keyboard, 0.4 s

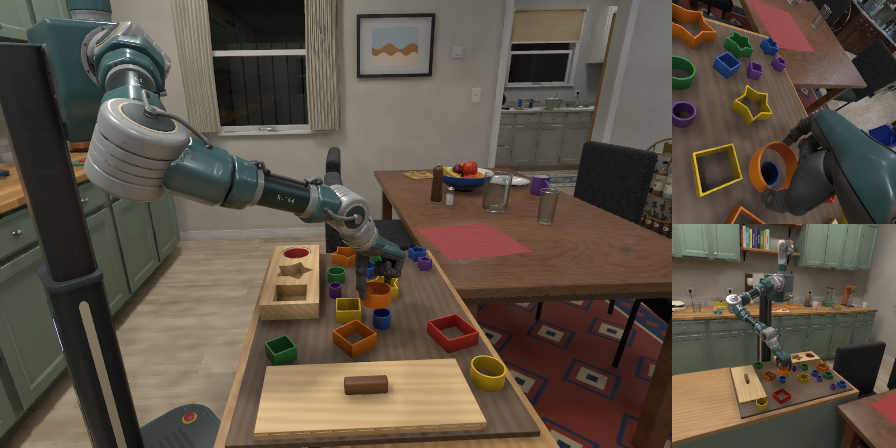R 75 392 705, 1 100 -1, 73 0 69, 39, tips 15 10 124, 15 83 125, 6 44 63, -10 41 57, -21 41 52. Base. Camera 492, -1 34 94, 100 2 0

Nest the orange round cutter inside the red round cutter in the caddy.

> a59 r1 w86 x15 ring 0 1 -1 little 0 1 -1
